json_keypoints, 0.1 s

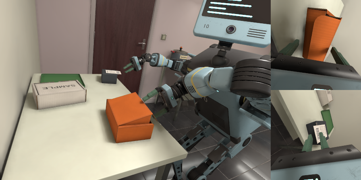R 436 -533 922, 86 19 -47, 50 -10 86, 24. L 508 20 909, 81 -5 -59, 59 -4 81, 110. Base. Camera 872 559 1253, -41 -83 -38, -91 38 16
{"right": {"points": [332.9, -555.4, 978.5, 425.2, -530.7, 902.6, 447.1, -535.0, 940.7]}, "left": {"points": [411.6, 25.9, 980.1, 546.5, 17.6, 961.7, 469.9, 22.6, 856.8]}, "base": [0.0, 0.0, 0.000]}

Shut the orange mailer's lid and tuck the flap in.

{"right": {"points": [332.9, -555.4, 978.4, 425.2, -530.7, 902.5, 447.1, -535.0, 940.7]}, "left": {"points": [431.2, 23.4, 982.5, 567.2, 16.2, 974.7, 499.0, 20.1, 864.2]}, "base": [0.1, 0.0, 0.000]}
